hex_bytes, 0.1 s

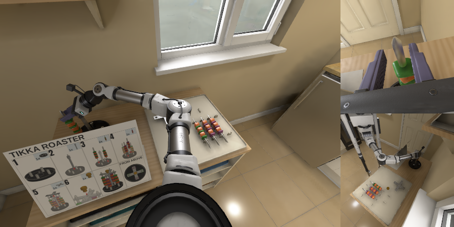R -495 462 414, -86 42 -30, -33 0 94, 34. Base. Head 8 47. Camera 656, 0 73 68, 100 0 0

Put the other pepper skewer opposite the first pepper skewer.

8537FF7C4800800800B0D800800800800800
